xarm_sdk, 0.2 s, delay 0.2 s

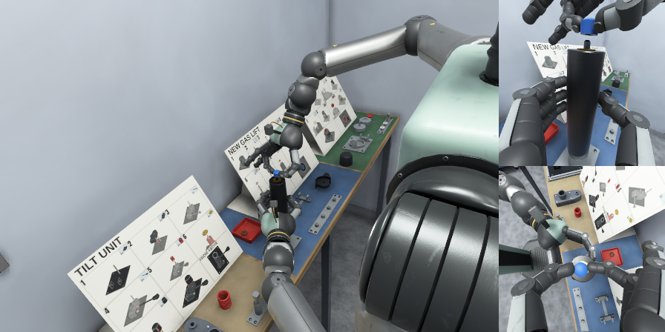R 510 -175 285, 9 57 -82, 99 -16 0, 16, tips 0 -19 129, 23 91 138, 0 15 131, -23 92 138. L 506 -175 196, 51 -86 0, -86 -51 0, 42, tips 0 31 144, 23 -28 146, 0 -29 146, -23 -28 146. Base. Camera 71 464 828, 53 -65 -54, -81 -57 -12
right.set_servo_cartesian([510.5, -175.1, 284.6, 179.7, -35.1, 81.2])
right.set_gripper_position(108)
right.move_thumb(0.0, -19.0, 128.7)
right.move_index(23.0, 91.4, 137.7)
right.move_middle(0.0, 14.7, 130.5)
right.move_ring(-23.0, 91.8, 137.8)
left.set_servo_cartesian([506.3, -174.7, 196.1, -44.5, -89.8, 165.3])
left.set_gripper_position(286)
left.move_thumb(0.0, 31.4, 144.4)
left.move_index(23.0, -28.4, 145.9)
left.move_middle(0.0, -28.7, 146.4)
left.move_ring(-23.0, -28.4, 145.8)
base.move(0.0, 0.0, 0.0)

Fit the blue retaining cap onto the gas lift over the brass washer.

right.set_servo_cartesian([512.2, -175.6, 275.1, 179.7, -35.1, 81.2])
right.set_gripper_position(7)
right.move_thumb(0.0, -17.0, 128.0)
right.move_index(23.0, 91.4, 137.2)
right.move_middle(0.0, 11.2, 128.9)
right.move_ring(-23.0, 92.0, 137.7)
left.set_servo_cartesian([506.8, -174.4, 196.0, -62.0, -89.7, 182.9])
left.set_gripper_position(186)
left.move_thumb(0.0, -9.5, 125.4)
left.move_index(23.0, -3.4, 137.8)
left.move_middle(0.0, -5.3, 139.4)
left.move_ring(-23.0, -3.1, 137.1)
base.move(0.0, -0.1, 0.0)
